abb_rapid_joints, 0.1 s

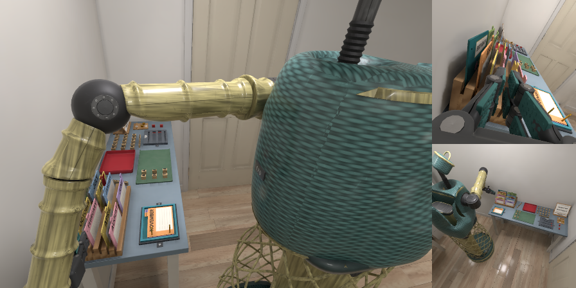R joints 98 -16 21 77 -73 -103 -20, 708 -93 947, -3 -98 -20, -99 1 12, 8. Torso joints 826. Base. Camera 441 429 1596, -23 -84 -50, -97 21 8
MoveAbsJ [97.7,-15.9,21.3,77.1,-73.2,-103.0,-20.1], vmax, fine, tool0;
g_MoveTo 8.0;
Set_torso [825.9];
Set_base [0.0,0.0,0.0];

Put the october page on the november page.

MoveAbsJ [96.8,-16.4,19.5,74.3,-74.7,-103.0,-23.0], vmax, fine, tool0;
g_MoveTo 9.0;
